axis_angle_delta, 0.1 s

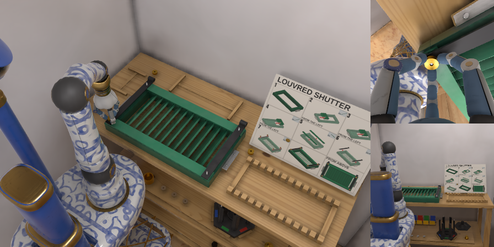R 299 169 71, 0 0 -100, 49 -87 0, 23, tips 0 -19 146, 16 10 146, -18 10 147. Base. Camera -328 -629 1220, 51 36 -78, 54 -84 -3

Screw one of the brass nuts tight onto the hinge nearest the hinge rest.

position: 0.1 -0.2 0.0; rotation: 0.00 0.00 -1.00 6.0; gripper: 2.2; thumb: 0.0 -0.1 0.0; index: -0.2 -0.2 0.0; middle: 0.0 0.1 0.0
base: 0.0 0.0 0.0
